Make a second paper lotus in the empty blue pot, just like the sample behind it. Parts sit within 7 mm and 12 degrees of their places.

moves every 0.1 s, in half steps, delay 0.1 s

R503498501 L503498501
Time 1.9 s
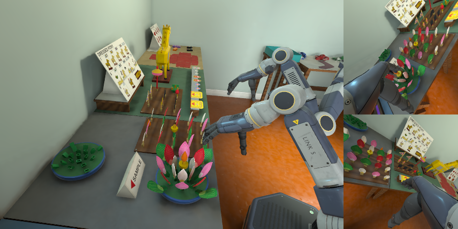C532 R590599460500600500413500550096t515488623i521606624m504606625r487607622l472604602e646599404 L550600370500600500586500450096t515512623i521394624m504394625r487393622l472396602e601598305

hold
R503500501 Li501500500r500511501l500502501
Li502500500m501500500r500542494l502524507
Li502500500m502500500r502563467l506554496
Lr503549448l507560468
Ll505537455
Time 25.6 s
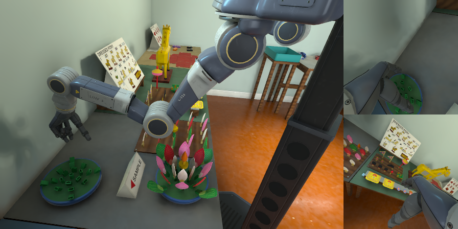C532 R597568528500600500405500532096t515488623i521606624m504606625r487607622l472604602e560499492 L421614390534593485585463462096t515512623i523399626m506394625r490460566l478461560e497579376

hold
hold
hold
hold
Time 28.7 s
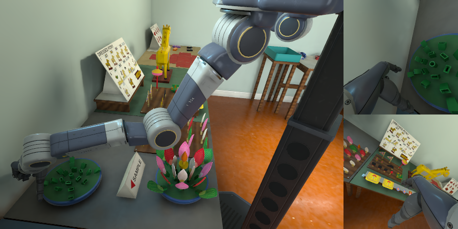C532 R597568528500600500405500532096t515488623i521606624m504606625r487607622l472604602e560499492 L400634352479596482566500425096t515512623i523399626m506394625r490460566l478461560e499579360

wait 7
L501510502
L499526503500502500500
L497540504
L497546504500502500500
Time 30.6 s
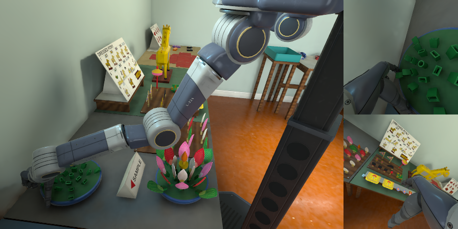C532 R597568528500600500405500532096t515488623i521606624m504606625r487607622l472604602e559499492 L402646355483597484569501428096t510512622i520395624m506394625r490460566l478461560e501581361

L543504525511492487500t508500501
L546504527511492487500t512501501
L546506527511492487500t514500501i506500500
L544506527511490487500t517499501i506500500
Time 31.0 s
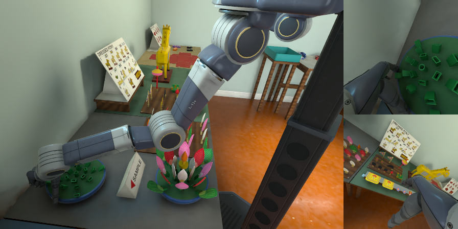C532 R597568528500600500405500532096t515488623i521606624m504606625r487607622l472604602e560499492 L408646358490599490574501433096t505513622i520393623m506394625r490460566l478461560e505584363

L544506527512490489500i507500500
L545506528512490489500t520499501i507501500
L545506528512490489500t519498501i508501500
L542506528512490489500t518497502i507501500
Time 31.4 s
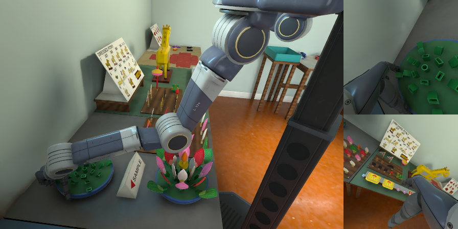C532 R597568528500600500405500532096t515488623i521606624m504606625r487607622l472604602e560499492 L415646362497600497580501439096t510514622i523393624m506394625r490460566l478461560e510586365

L538506525510492490500t518496502
L532506522508496494500t516495502i505501500
L525506518506498494500
Lt515495502i505502500
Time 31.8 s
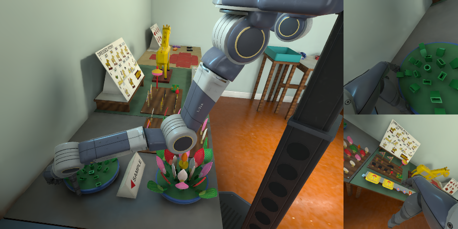C532 R597568528500600500405500532096t515488623i521606624m504606625r487607622l472604602e560499492 L419646364502600503582500443096t514515622i526394624m506394625r490460566l478461560e512588366

L507506505t512493502i502501500
L502504499t508493502
L499492494t507492502
L496478493t505492502
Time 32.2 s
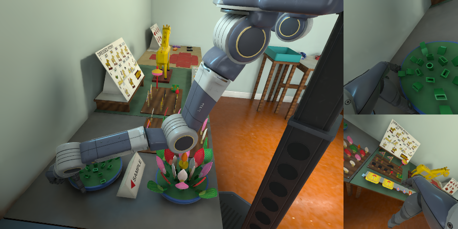C532 R597568528500600500405500532096t515488623i521606624m504606625r487607622l472604602e560499492 L420646364503600504582500443096t522513623i528397625m506394625r490460566l478461560e511587365

L495458496t503494502i500497498
L499446498t501496501i497495498
L503454501t494501500i496495499
L504468500t492504499
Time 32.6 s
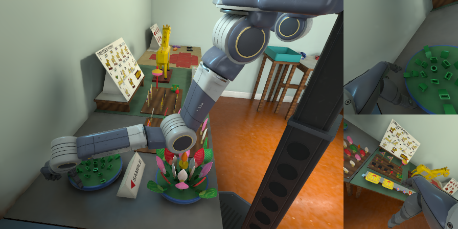C532 R597568528500600500405500532096t515488623i521606624m504606625r487607622l472604602e560499492 L419637364503600504583500444096t524507625i526398625m506394625r490460566l478461560e511587365

L502482499t493505498
Lt496503499
L502498499
hold
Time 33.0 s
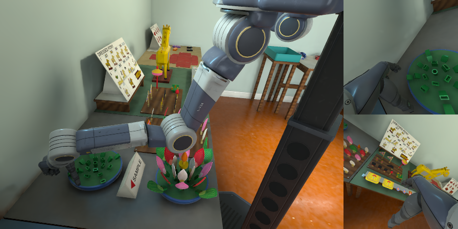C532 R597568528500600500405500532096t515488623i521606624m504606625r487607622l472604602e560499492 L419634364503600504583500444096t515512623i524394624m506394625r490460566l478461560e511587365

hold
hold
L498492510499500503500t500492501i500513501m500509500
L493484524499498503500t500488501i500516501m500513500
L483480552497494504500t500488500i500514500m500512500
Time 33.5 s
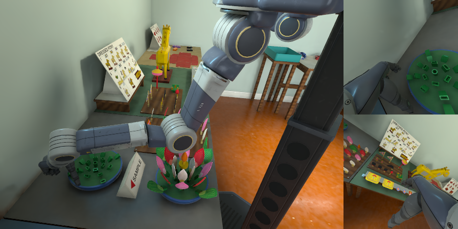C532 R597568528500600500405500532096t515488623i521606624m504606625r487607622l472604602e560499492 L419633366502600504583500444086t515505624i524406625m506402625r490460566l478461560e511587366

L475480581497492506500t500488500i500512500m500512500
L477484601496492509500t500487500i500513500m500512500
L481486610496490509500t500487500i500513500m500512500
L489486612494490510500t500488500i500512500m500512500
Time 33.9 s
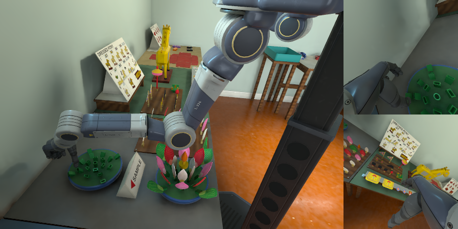C532 R597568529500600500405500532096t515488623i521606624m504606625r487607622l472604602e560499492 L413630387497600500587503450054t515489624i524422625m506418625r490460566l478461560e512588372

L499486614494490510500t500489500i500512500m500512500
L511486614494490510500t500490500i500510500m500512500
L519486612494488510500t500491500i500505500m500511500
L531486610494488510500t500491500i500503500m500505500
